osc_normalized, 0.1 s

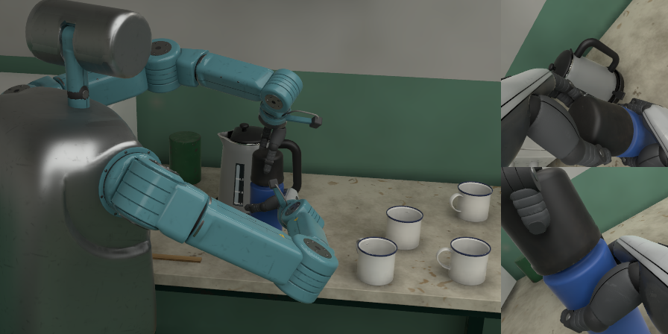R 530 54 140, -25 91 -34, 97 26 -1, 61, tips 15 13 123, 20 98 127, 4 81 125. L 536 35 250, -15 11 -98, -61 -79 0, 65, tips 14 -6 125, 21 -87 125, 4 -85 125. Camera -552 -1293 952, 57 73 -39, 79 -61 2

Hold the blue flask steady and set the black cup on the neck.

[0.000, 0.000, 0.000, 0.000, 0.000, 0.000, 0.03, 0.000, 0.000, 0.000, 0.000, 0.000, 0.000, 0.000, 0.000, 0.000, 0.000, 0.000, 0.000, 0.002, -0.002, -0.083, -0.04, 0.000, 0.000, 0.000, 0.000, 0.000, 0.000, 0.000, 0.000, 0.000]
